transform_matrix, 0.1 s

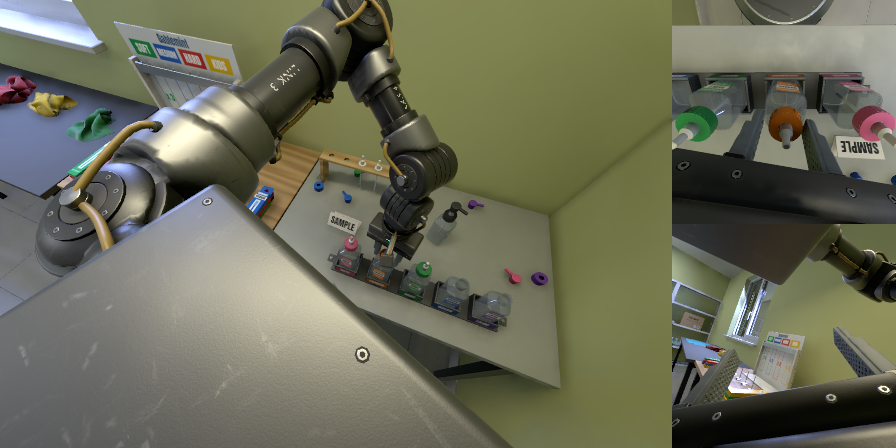R 155 172 263, 14 85 50, 78 -41 47, 110. L 400 149 133, 0 0 -100, -13 99 0, 44. Base. Head 43 56. Camera 102 48 707, 41 38 -83, 68 -73 0
right matrix: -0.606 0.782 0.143 0.155 -0.327 -0.409 0.852 0.172 0.725 0.469 0.504 0.263; gripper: 0.110
left matrix: -0.991 -0.130 -0.001 0.400 -0.130 0.991 -0.003 0.149 0.002 -0.003 -1.000 0.133; gripper: 0.044
base: 0.000 0.000 0.000
head: 0.749 0.984

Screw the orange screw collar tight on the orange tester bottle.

left matrix: -0.991 -0.131 0.000 0.399 -0.131 0.991 -0.003 0.149 0.001 -0.003 -1.000 0.133; gripper: 0.049
head: 0.748 0.984
